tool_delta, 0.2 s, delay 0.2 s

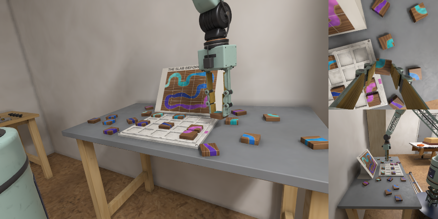R 205 195 662, 2 100 0, 61 -1 -80, 50. Base. Camera 1102, -3 25 97, 99 11 0

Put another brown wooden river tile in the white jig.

R459411500501499481491 B500500500
